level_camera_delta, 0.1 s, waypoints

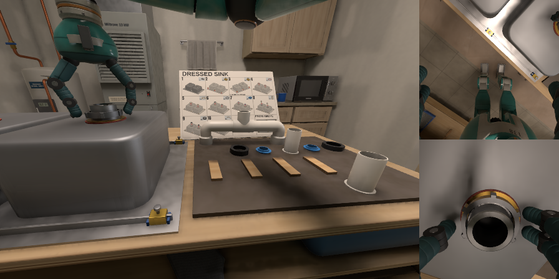R -225 41 306, -1 100 0, 82 1 57, 72, tips 0 -45 145, 12 44 147, -12 44 146. L -309 -154 107, 0 100 0, 70 0 72, 126, tips 0 75 145, 12 -74 147, -12 -74 147. Base. Head -46 20. Camera 195, 0 34 94, 100 0 0

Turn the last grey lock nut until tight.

R499501500501417500501t500500500i500499500m500501500 L500501500500500500500 B500500500 E502499
